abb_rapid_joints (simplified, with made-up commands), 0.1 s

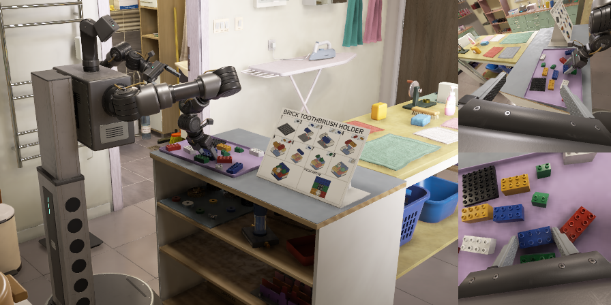R joints 102 21 -125 129 -57 -45 -3, 499 -145 25, 55 14 -82, 25 -97 0, 69. L joints 68 54 -36 132 -64 -4 -101, 506 167 291, 49 -75 -44, -85 -32 -42, 110. Torso joints 716. Base. Camera -842 -2090 870, 56 75 -33, 80 -60 0
T_ROB_R: MoveAbsJ [101.7,20.7,-125.3,129.0,-56.6,-44.8,-3.4], v10, fine, tool0;
T_ROB_R: g_MoveTo 68.8;
T_ROB_L: MoveAbsJ [68.4,54.1,-35.6,132.1,-64.3,-3.7,-101.0], v10, fine, tool0;
T_ROB_L: g_MoveTo 110.0;
Set_torso [716.2];
Set_base [0.0,0.0,0.0];

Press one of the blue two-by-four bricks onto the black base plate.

T_ROB_R: MoveAbsJ [101.7,20.6,-125.3,129.1,-56.7,-44.8,-3.2], v10, fine, tool0;
T_ROB_R: g_MoveTo 49.8;
Set_base [-0.1,0.0,0.0];
